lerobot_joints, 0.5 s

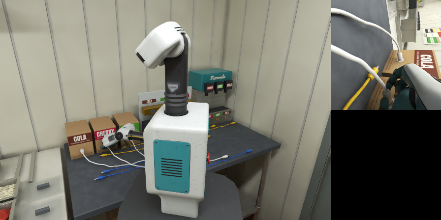R joints 8 44 80 49 -35 -65, 523 -561 44, 44 -53 -73, 77 63 0, 4, tips 18 33 106, 19 59 108, 6 45 63, -10 43 56, -22 42 51. Torso joints 390. Base. Camera -85 541 753, 19 -92 -35, -98 -20 0
{"j1.pos": 8.0, "j2.pos": 43.7, "j3.pos": 79.7, "j4.pos": 48.8, "j5.pos": -35.3, "j6.pos": -64.6, "grip.pos": 4, "thumb_x.pos": 18.3, "thumb_y.pos": 33.0, "thumb_z.pos": 106.2, "index_x.pos": 19.1, "index_y.pos": 59.3, "index_z.pos": 108.1, "middle_x.pos": 6.5, "middle_y.pos": 44.9, "middle_z.pos": 62.7, "ring_x.pos": -10.0, "ring_y.pos": 42.7, "ring_z.pos": 56.0, "little_x.pos": -22.0, "little_y.pos": 42.1, "little_z.pos": 50.6, "t1.pos": 390.4, "forward.pos": 0.0, "left.pos": 0.0, "turn_left.pos": 0.0}

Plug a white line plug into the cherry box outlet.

{"j1.pos": 9.9, "j2.pos": 43.4, "j3.pos": 77.3, "j4.pos": 50.5, "j5.pos": -35.6, "j6.pos": -67.3, "grip.pos": 0, "thumb_x.pos": 19.5, "thumb_y.pos": 45.0, "thumb_z.pos": 100.6, "index_x.pos": 20.6, "index_y.pos": 47.2, "index_z.pos": 101.3, "middle_x.pos": 6.5, "middle_y.pos": 45.0, "middle_z.pos": 62.6, "ring_x.pos": -10.1, "ring_y.pos": 42.9, "ring_z.pos": 55.8, "little_x.pos": -21.6, "little_y.pos": 42.1, "little_z.pos": 50.5, "t1.pos": 390.4, "forward.pos": 0.0, "left.pos": 0.1, "turn_left.pos": 0.0}
